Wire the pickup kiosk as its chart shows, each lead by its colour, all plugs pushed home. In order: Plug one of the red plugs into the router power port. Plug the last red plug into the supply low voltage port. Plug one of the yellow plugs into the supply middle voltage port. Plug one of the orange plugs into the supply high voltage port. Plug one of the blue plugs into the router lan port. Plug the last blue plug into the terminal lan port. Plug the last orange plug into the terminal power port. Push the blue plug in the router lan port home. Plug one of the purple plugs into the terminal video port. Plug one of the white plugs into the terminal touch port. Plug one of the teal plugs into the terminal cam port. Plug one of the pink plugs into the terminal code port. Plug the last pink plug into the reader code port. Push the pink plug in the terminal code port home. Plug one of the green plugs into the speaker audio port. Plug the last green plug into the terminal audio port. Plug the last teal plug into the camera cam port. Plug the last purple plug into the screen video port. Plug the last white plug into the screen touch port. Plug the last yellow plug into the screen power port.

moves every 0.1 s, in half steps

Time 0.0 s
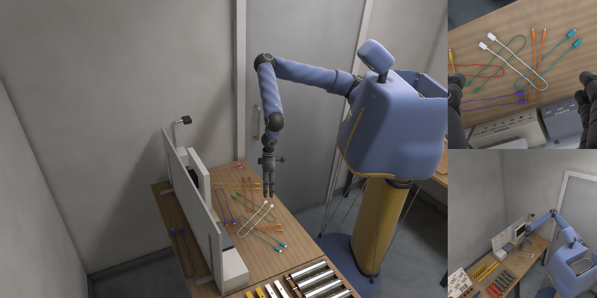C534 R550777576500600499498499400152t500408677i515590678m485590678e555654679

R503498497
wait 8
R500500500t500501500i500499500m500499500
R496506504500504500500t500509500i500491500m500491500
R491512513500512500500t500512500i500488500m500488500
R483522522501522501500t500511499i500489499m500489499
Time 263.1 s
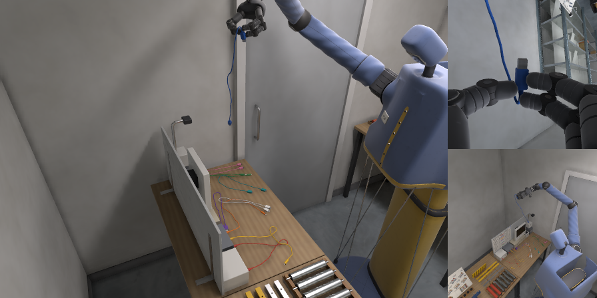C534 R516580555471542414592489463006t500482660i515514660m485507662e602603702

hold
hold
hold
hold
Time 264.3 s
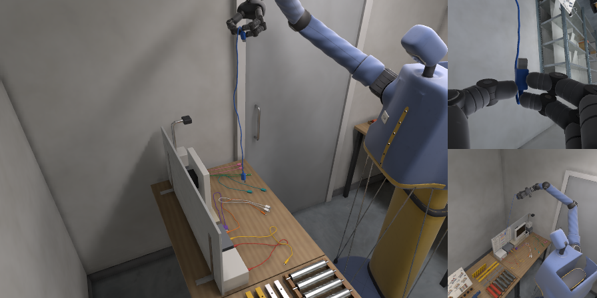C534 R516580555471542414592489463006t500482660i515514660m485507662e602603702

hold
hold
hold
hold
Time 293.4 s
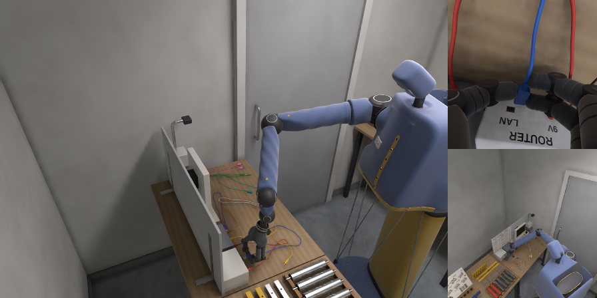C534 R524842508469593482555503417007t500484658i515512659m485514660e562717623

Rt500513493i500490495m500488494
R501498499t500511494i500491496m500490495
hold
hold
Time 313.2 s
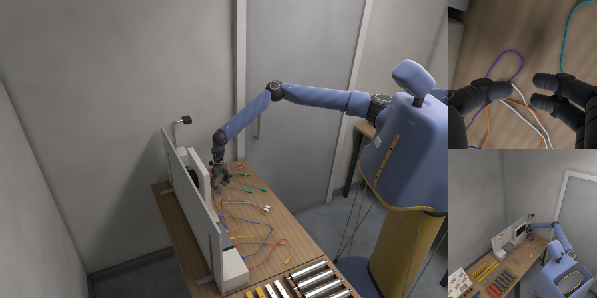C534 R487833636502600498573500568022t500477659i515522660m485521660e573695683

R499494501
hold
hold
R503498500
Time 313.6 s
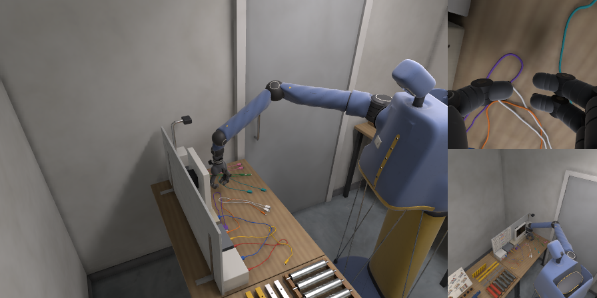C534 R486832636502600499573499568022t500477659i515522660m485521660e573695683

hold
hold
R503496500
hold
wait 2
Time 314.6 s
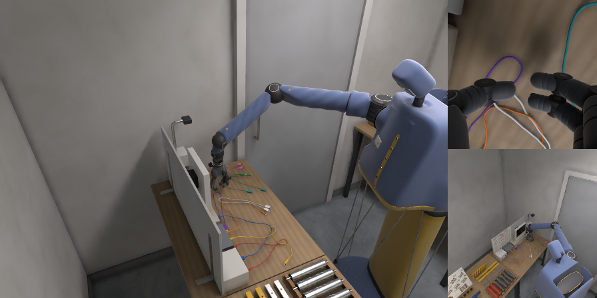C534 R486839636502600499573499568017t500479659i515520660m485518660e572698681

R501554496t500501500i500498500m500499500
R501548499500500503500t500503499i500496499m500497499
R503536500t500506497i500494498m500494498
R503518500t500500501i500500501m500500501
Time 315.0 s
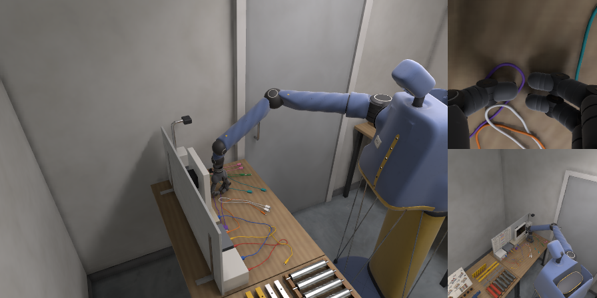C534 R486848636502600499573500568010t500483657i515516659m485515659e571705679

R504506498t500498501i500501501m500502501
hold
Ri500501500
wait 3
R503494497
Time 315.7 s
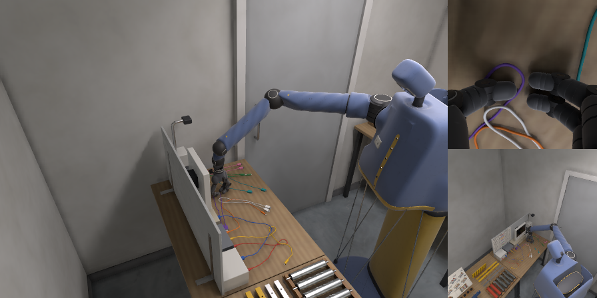C534 R486849636501600499573500568013t500481658i515517660m485517660e571706679

hold
hold
hold
R501498499
R501502499
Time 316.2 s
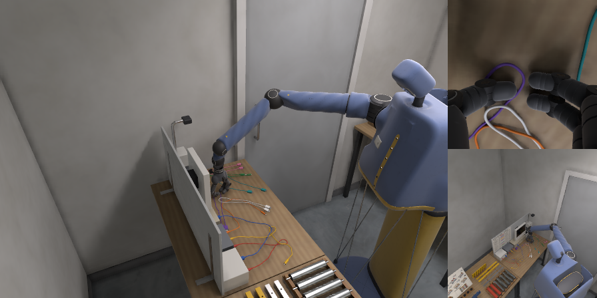C534 R486849636501600499573500568013t500481658i515517660m485517660e571706679

R501504499
R503506497
R503504497
R503494500
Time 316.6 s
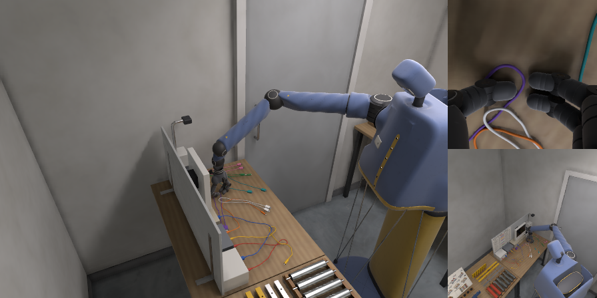C534 R486850636501600499573500568013t500481658i515517659m485517660e571707679

Rt500500501
R501496499
hold
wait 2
R504498498t500505500i500495500m500495500
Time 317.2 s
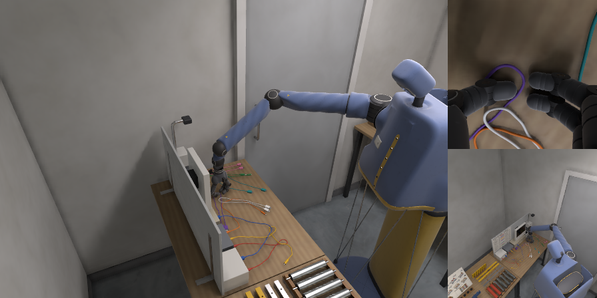C534 R486850636501600499573500568013t500481659i515517660m485517660e571707679

R504500498
Rt500505500i500495500m500495500
R501500499t500504500i500495500m500495500
Rt500503500i500496500m500495500
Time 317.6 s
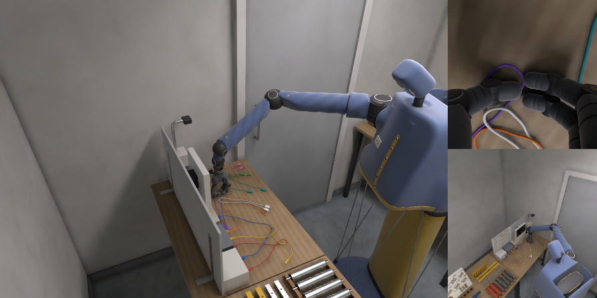C534 R486850636501600499573500568000t500488658i515510660m485510660e571707679

Rt500503500i500496500m500495500
Rt500504500i500496500m500495500
Rt500504500i500496500m500495500
Rt500504500i500496500m500496500
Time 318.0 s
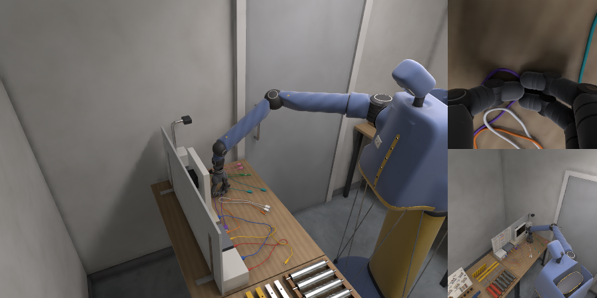C534 R486850636501600499573500568000t500491659i515506660m485506661e571707679

Rt500500499i500500501m500499499
Rt500503498i500498499m500496498
Rt500506496i500495497m500494497
R500498497500502500500t500508496i500494497m500493497
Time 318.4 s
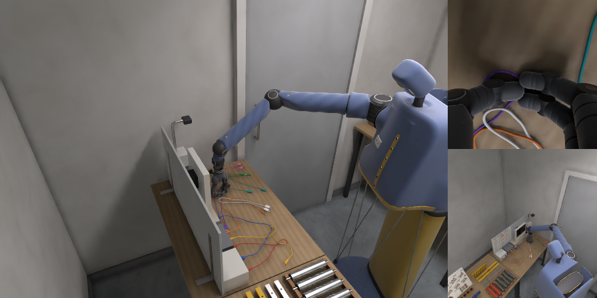C534 R486850636501600499574500568000t500491658i515506660m485505660e571707679

R490492493500504500500
R477480490500508500500i500495497
R468460487500514500500
R471444487500520500500
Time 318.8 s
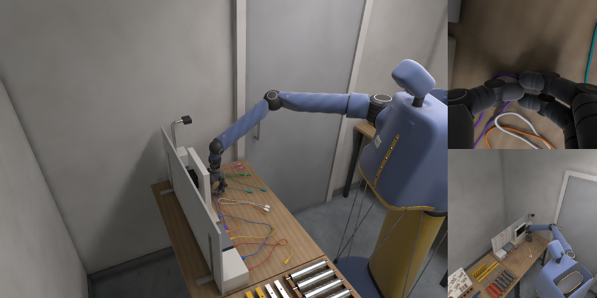C534 R481845634501600498579500562000t500491659i515505660m485505661e570706675

R481432491501524501500m500493496
R496430496501526501500
R501428499500526500500
R501428501500526500500
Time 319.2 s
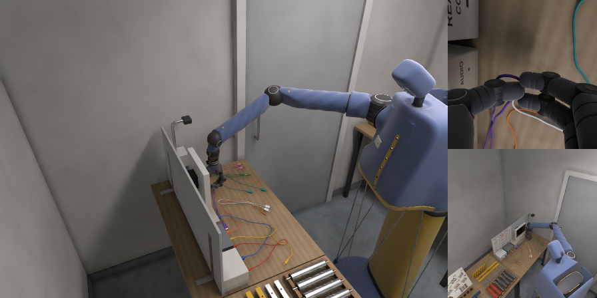C534 R479831634500600498589501545000t500491659i515505660m485505661e571700677

R500432497501522499500
R500442497501516499500
R501458496499510499500
R503474500
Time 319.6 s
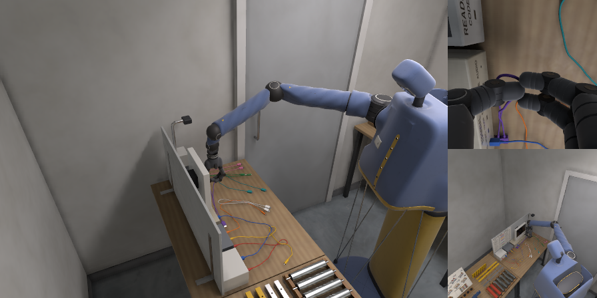C534 R479820633500600498593500536000t500491659i515505660m485505661e572695680

R501486501501502499500
hold
Ri500495497
hold
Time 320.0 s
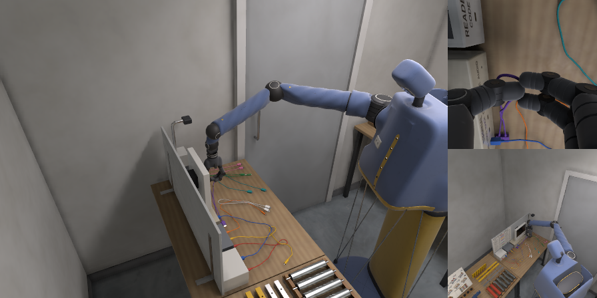C534 R478820634501600499594500535000t500491659i515505660m485505661e571694679

R504496498
hold
R504490498
R504476498
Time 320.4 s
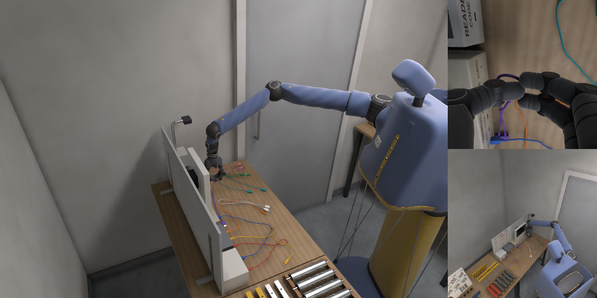C534 R479819634501600499594500535000t500491659i515505660m485505661e571694679

R504452498499502501500
R506424500500506500500
R508406500500506500500e506452503
R507396498500508500500
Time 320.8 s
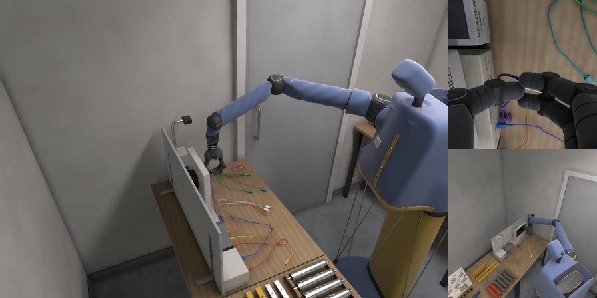C534 R479803634500600498595501532000t500491659i515505660m485505661e574685683

R511396497501508499500e508440497
R514398494501508499500e508432491
R521400486500510497500e511436494
R529404480499510499500i500495497e514430494
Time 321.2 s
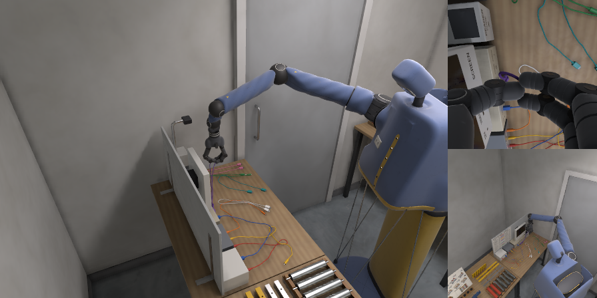C534 R482781632500600498597501525000t500491659i515505660m485505660e577670684

R536408473500510500500e515430492
R544412464501510499500t500508495e515444495
R549422461500508497500e517444494
R545432463500506497500e517444491
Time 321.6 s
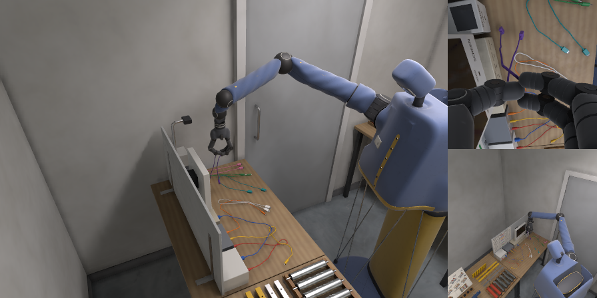C534 R491764625500600498598501519000t500491659i515505660m485505660e582655685

R540438466500506497500e514460494
R536448470e511470494
R530456476500504500500e512464490
R523464481e511462485
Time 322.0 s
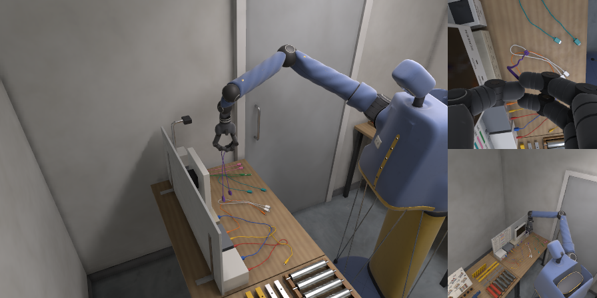C534 R497755620500600498599501516000t500491659i515505660m485505660e586645684

R518470484
R514480488500500497500
R510488493
hold
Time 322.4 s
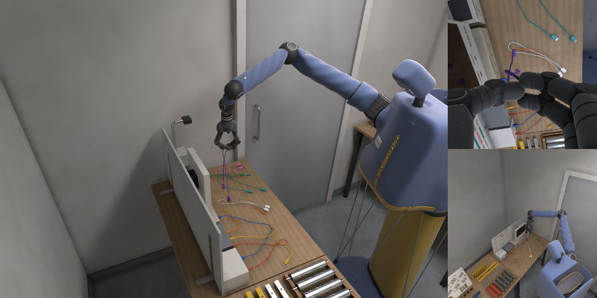C534 R500751618500600498599500515000t500491659i515505660m485505660e587641683

hold
hold
hold
hold
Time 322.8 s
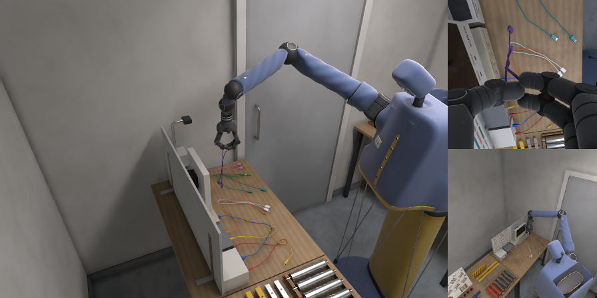C534 R500751618501600498599500515000t500491659i515505660m485505660e588641683

R503496494
hold
R503498497
hold
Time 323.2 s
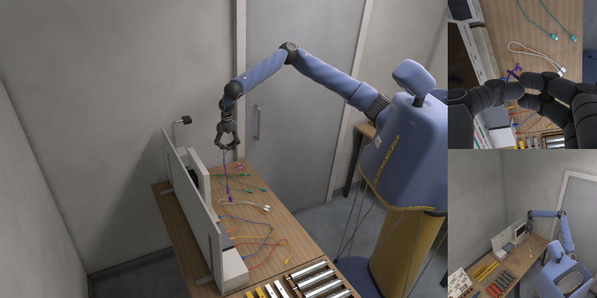C534 R500751618501600498599500515000t500491659i515505660m485505660e587641683

hold
hold
hold
hold
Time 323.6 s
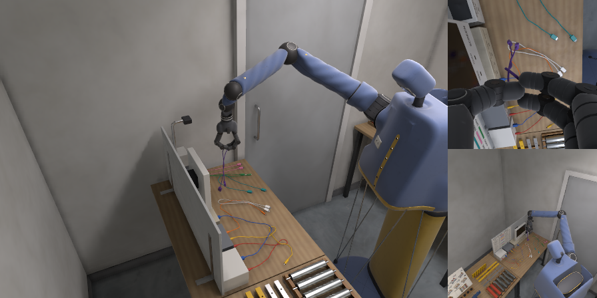C534 R500751618501600498599500515000t500491659i515505660m485505660e587641683

hold
hold
hold
hold
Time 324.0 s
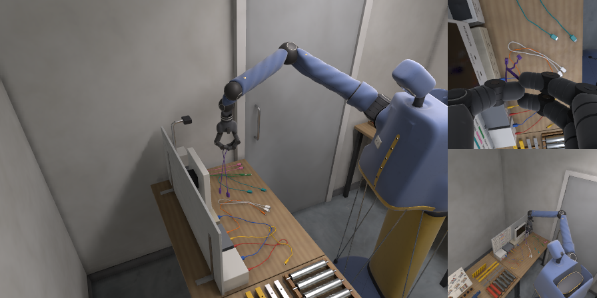C534 R500751618501600498599500515000t500491659i515505660m485505660e587641683

hold
hold
hold
hold
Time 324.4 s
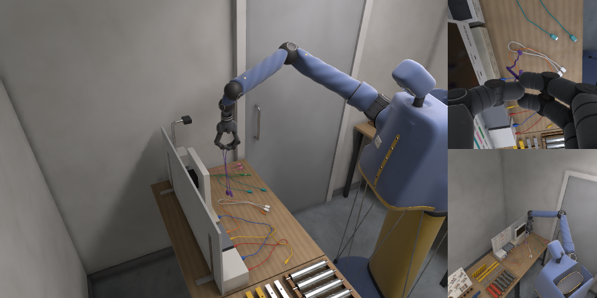C534 R500751618501600498599500515000t500491659i515505660m485505660e587641683

hold
hold
hold
hold
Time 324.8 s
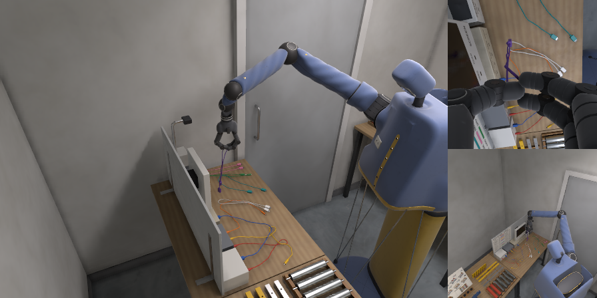C534 R500751618501600498599500515000t500491659i515505660m485505660e587641683

hold
hold
hold
hold
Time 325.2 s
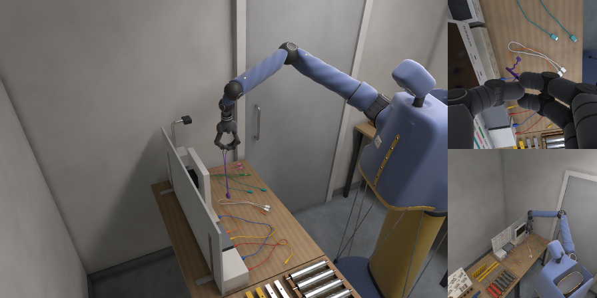C534 R500751618501600498599500515000t500491659i515505660m485505660e587641683

hold
hold
hold
hold
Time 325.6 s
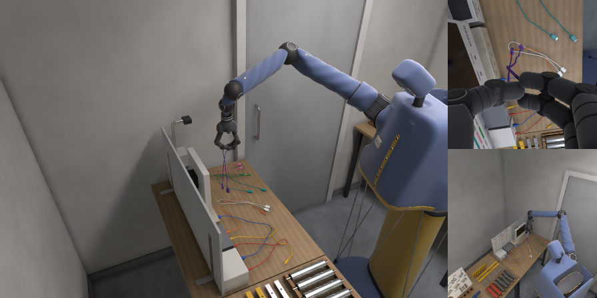C534 R500751618501600498599500515000t500491659i515505660m485505660e587641683

hold
hold
hold
hold
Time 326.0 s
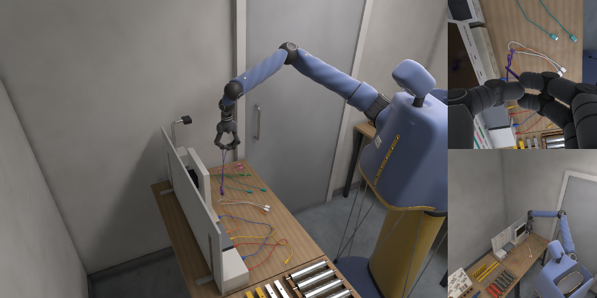C534 R500751618501600498599500515000t500491659i515505660m485505660e587641683

hold
hold
hold
hold
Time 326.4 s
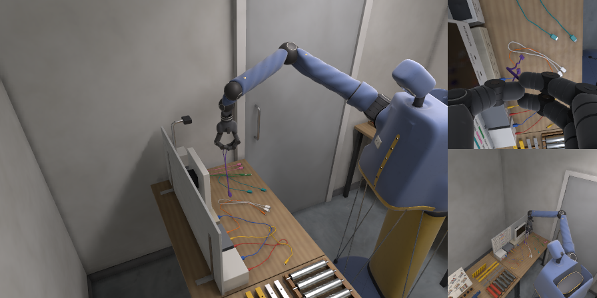C534 R500751618501600498599500515000t500491659i515505660m485505660e587641683

hold
hold
hold
hold
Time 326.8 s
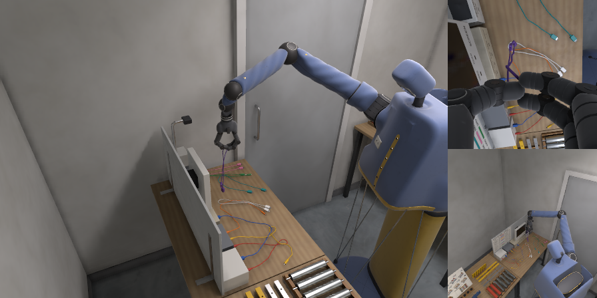C534 R500751618501600498599500515000t500491659i515505660m485505660e587641683

hold
hold
hold
hold
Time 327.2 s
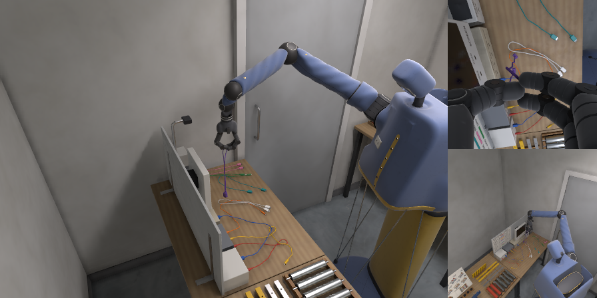C534 R500751618501600498599500515000t500491659i515505660m485505660e587641683

hold
hold
hold
hold
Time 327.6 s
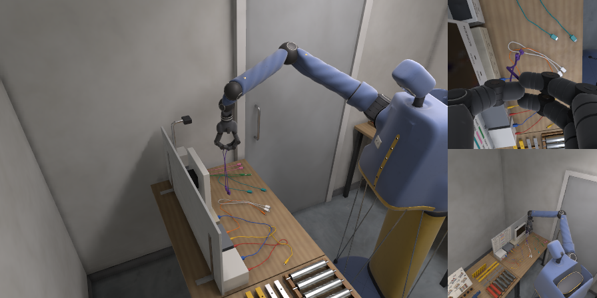C534 R500751618501600498599500515000t500491659i515505660m485505660e587641683

hold
hold
hold
hold
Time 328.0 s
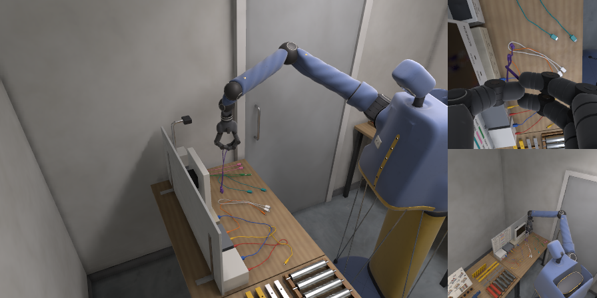C534 R500751618501600498599500515000t500491659i515505660m485505660e587641683

hold
hold
hold
hold
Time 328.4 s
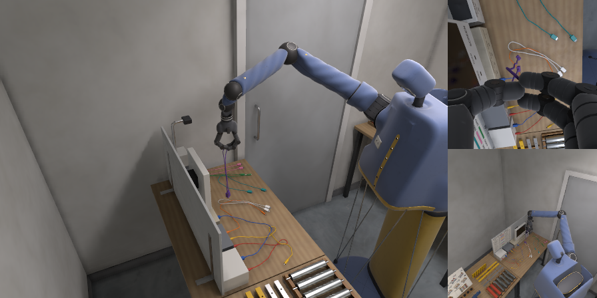C534 R500751618501600498599500515000t500491659i515505660m485505660e587641683

hold
hold
hold
hold
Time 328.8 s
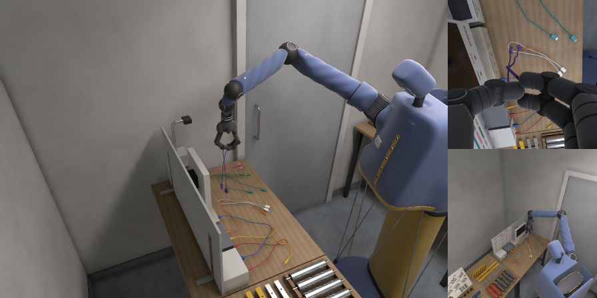C534 R500751618501600498599500515000t500491659i515505660m485505660e587641683

hold
hold
hold
hold
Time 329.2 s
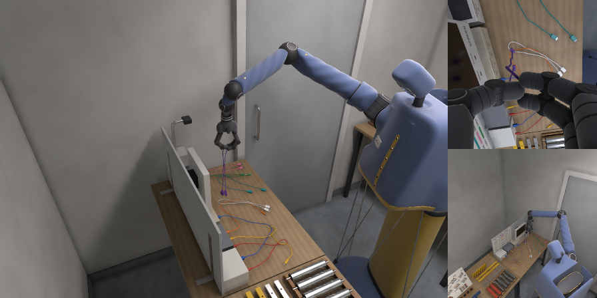C534 R500751618501600498599500515000t500491659i515505660m485505660e587641683

hold
hold
hold
hold
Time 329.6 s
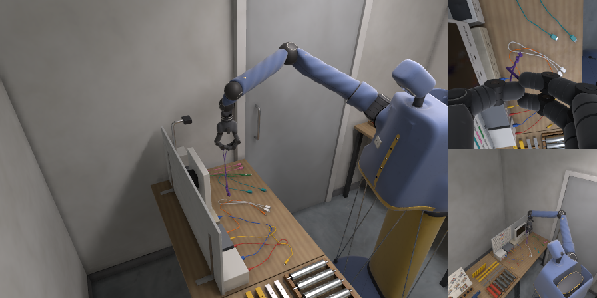C534 R500751618501600498599500515000t500491659i515505660m485505660e587641683

hold
hold
hold
hold
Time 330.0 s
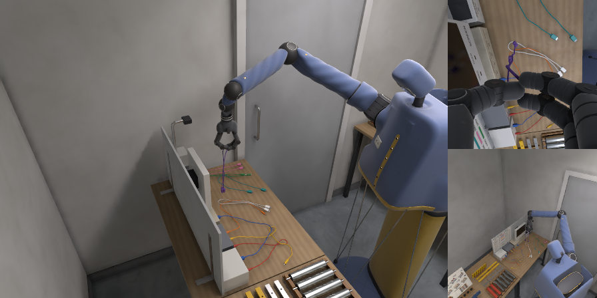C534 R500751618501600498599500515000t500491659i515505660m485505660e587641683

hold
hold
hold
hold
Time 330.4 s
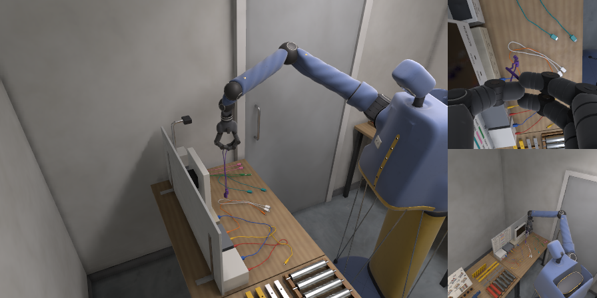C534 R500751618501600498599500515000t500491659i515505660m485505660e587641683

hold
hold
hold
hold
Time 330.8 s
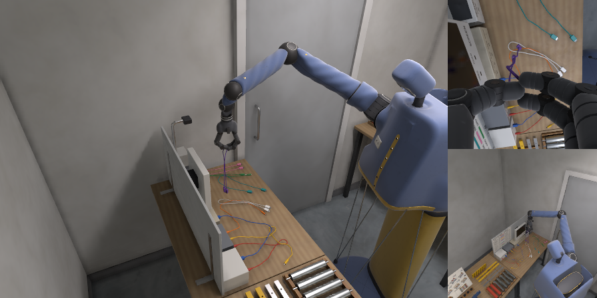C534 R500751618501600498599500515000t500491659i515505660m485505660e587641683

hold
hold
hold
hold
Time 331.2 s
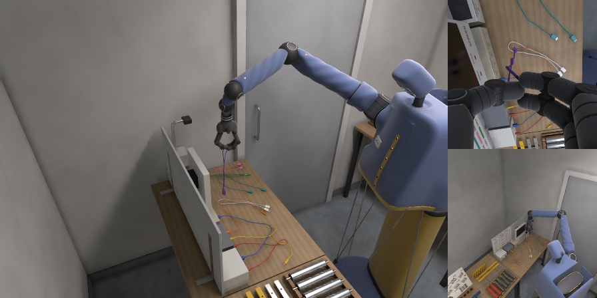C534 R500751618501600498599500515000t500491659i515505660m485505660e587641683

hold
hold
hold
hold
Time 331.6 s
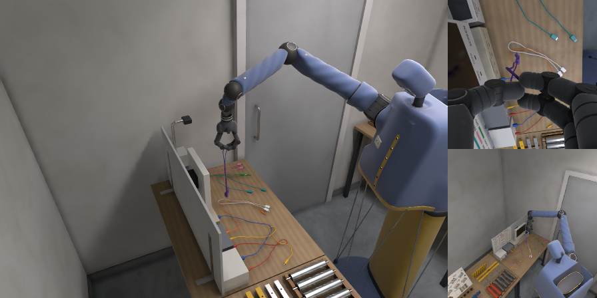C534 R500751618501600498599500515000t500491659i515505660m485505660e587641683

hold
hold
hold
hold
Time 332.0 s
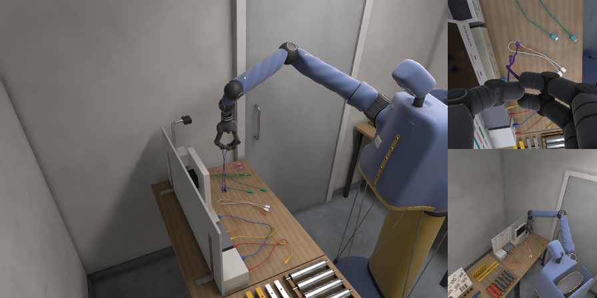C534 R500751618501600498599500515000t500491659i515505660m485505660e587641683

hold
hold
hold
hold
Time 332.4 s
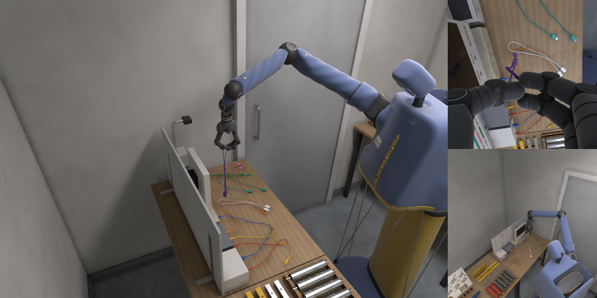C534 R500751618501600498599500515000t500491659i515505660m485505660e587641683

hold
hold
hold
hold
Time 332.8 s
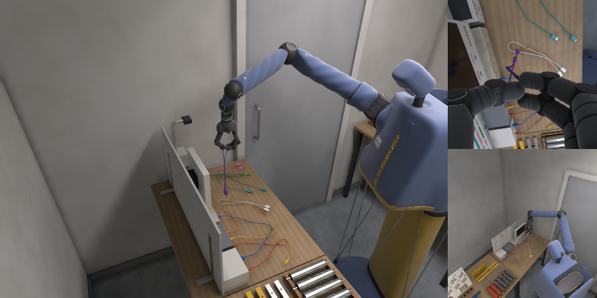C534 R500751618501600498599500515000t500491659i515505660m485505660e587641683

hold
hold
hold
hold
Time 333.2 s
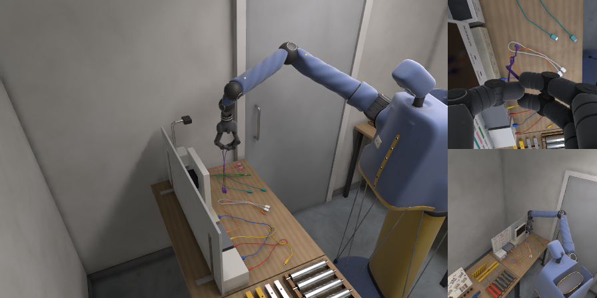C534 R500751618501600498599500515000t500491659i515505660m485505660e587641683

hold
hold
hold
hold
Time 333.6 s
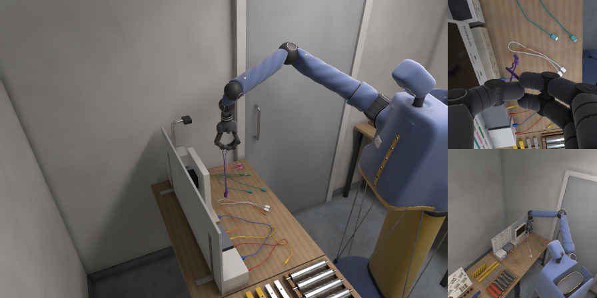C534 R500751618501600498599500515000t500491659i515505660m485505660e587641683

hold
hold
hold
hold
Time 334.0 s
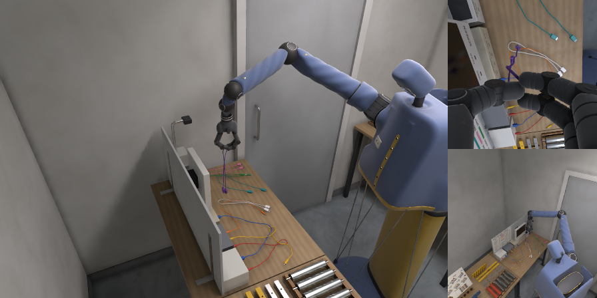C534 R500751618501600498599500515000t500491659i515505660m485505660e587641683

hold
hold
hold
hold
